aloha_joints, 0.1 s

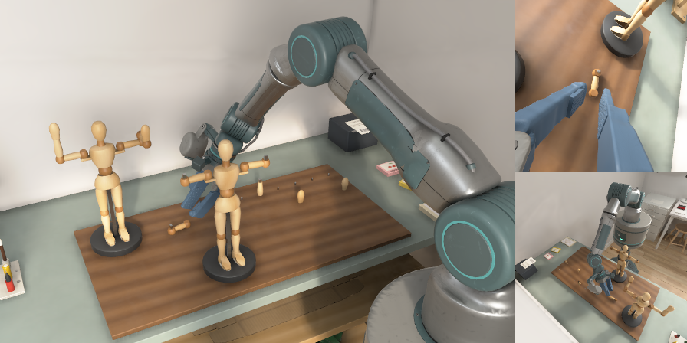R joints -20 62 75 49 41 51, 654 362 70, 0 53 -85, 93 31 20, 25. Torso joints 269. Camera -488 466 844, 83 -20 -51, -23 -97 0
[-0.352, 1.081, 1.315, 0.857, 0.724, 0.893, 0.27, 0.269]

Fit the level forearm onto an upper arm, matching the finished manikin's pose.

[-0.356, 1.091, 1.311, 0.865, 0.716, 0.889, 0.27, 0.269]
